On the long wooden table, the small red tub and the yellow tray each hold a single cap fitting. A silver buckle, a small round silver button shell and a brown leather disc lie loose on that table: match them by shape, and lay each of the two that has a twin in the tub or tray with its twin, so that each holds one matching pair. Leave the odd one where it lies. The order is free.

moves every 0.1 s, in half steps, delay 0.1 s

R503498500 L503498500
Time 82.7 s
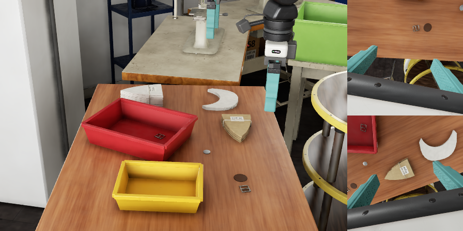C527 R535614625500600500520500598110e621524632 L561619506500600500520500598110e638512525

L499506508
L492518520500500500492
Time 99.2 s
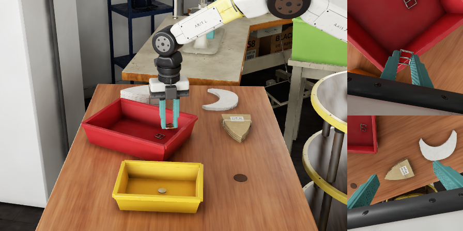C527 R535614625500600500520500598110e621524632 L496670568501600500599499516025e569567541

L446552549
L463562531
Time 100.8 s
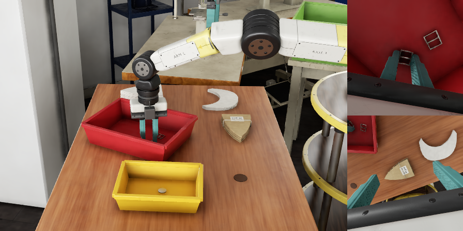C527 R535614625500600500520500598110e621524632 L484693578500600500599500516025e562592552

hold
L503498500500500500514
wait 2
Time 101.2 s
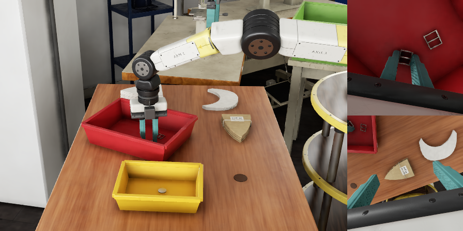C527 R535614625500600500520500598110e621524632 L484693578500600500599500516025e562592552

hold
hold
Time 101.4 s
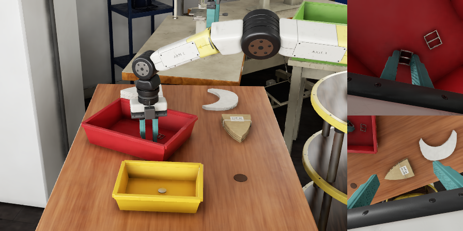C527 R535614625500600500520500598110e621524632 L484693579500600500599500516037e562592552

hold
L504490499
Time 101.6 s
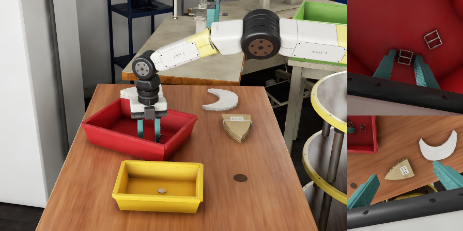C527 R535614625500600500520500598110e621524632 L484693579500600500599500516039e562592552

L504476499
L509456499500500500504
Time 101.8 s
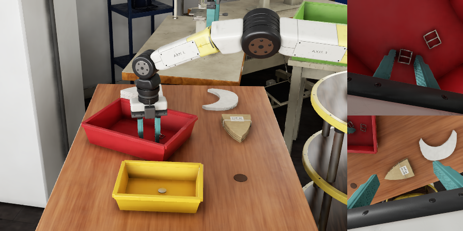C527 R535614625500600500520500598110e621524632 L484691578500600500599500516039e562590551

L516438498
L519422496500500500522
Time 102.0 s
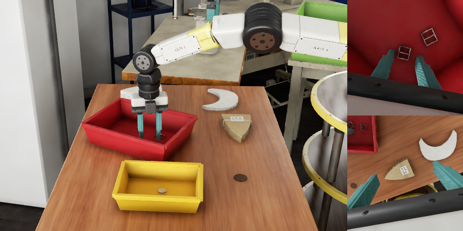C527 R535614625500600500520500598110e621524632 L485684578500600500599500516043e563584550

L525412497e518438480
L528412497500500500523
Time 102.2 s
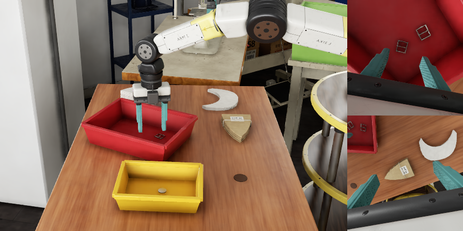C527 R535614625500600500520500598110e621524632 L488675578500600500599500516065e565576547

L526418496
L524428495500500500522
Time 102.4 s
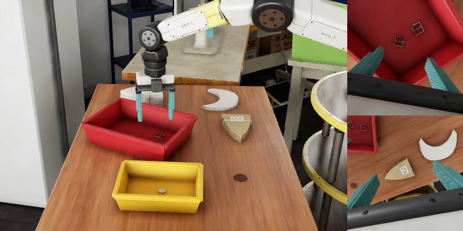C527 R535614625500600500520500598110e621524632 L490668578500600500599500516086e567571546

L519440496
L516454498499500498504
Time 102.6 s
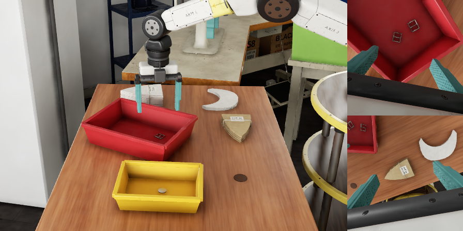C527 R535614625500600500520500598110e621524632 L492659577499600500599501516107e570563544

L512468499
L509482499
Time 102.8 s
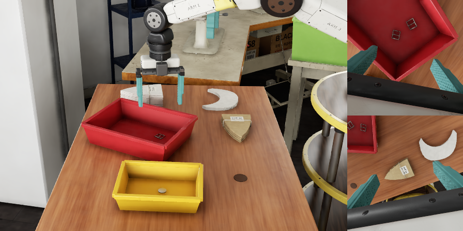C527 R535614625500600500520500598110e621524632 L493655577500600500599500516110e571560544

hold
hold
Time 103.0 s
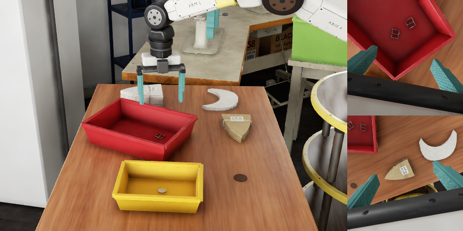C527 R535614625500600500520500598110e621524632 L494654577500600500599500516110e572560544

hold
L503498500
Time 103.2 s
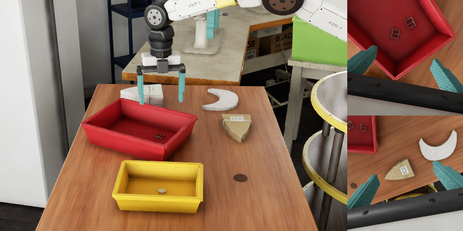C527 R535614625500600500520500598110e621524632 L494654577500600500599500516110e572560544

hold
hold
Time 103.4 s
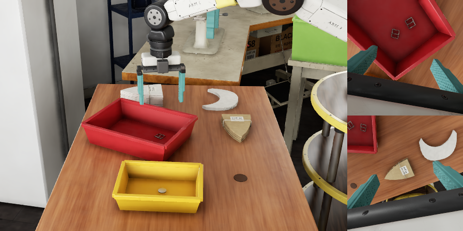C527 R535614625500600500520500598110e621524632 L494654577500600500599500516110e572560544

hold
hold
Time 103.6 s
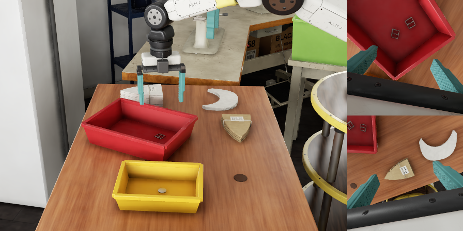C527 R535614625500600500520500598110e621524632 L494654577500600500599500516110e572560544

hold
hold
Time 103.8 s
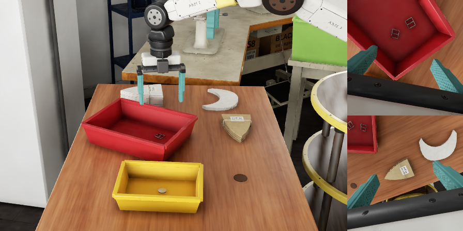C527 R535614625500600500520500598110e621524632 L494654577500600500599500516110e572560544

done
